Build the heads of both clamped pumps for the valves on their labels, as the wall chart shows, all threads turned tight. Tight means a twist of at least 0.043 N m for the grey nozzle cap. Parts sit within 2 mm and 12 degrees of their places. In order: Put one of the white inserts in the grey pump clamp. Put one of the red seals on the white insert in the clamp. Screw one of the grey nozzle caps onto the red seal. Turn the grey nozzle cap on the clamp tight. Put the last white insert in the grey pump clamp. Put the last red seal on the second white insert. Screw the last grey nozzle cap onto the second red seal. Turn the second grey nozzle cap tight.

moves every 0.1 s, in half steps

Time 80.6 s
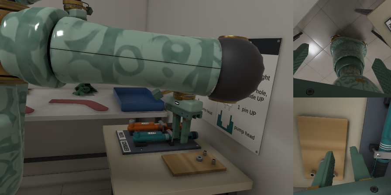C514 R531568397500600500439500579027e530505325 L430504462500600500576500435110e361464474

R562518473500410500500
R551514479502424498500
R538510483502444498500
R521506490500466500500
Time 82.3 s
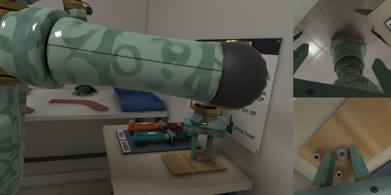C514 R544579392500600500404500527027e530507323 L430504462500600500576500435110e361464474

R500502498
hold
R500500500500500500483
hold
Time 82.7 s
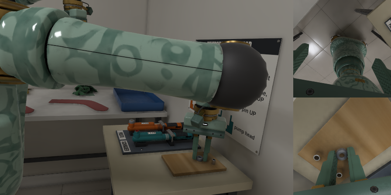C514 R544579392500600500404500527019e530508322 L430504462500600500576500435110e361464474

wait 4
R498496498
R498492498
R500486500
R498482500500496500500
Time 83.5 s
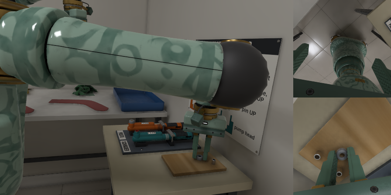C514 R544577392500600500404500527019e530507322 L430504462500600500576500435110e361464474

R489478504500484500500
R479476508500468500500
R466476512500444500500
R454476518500424500500
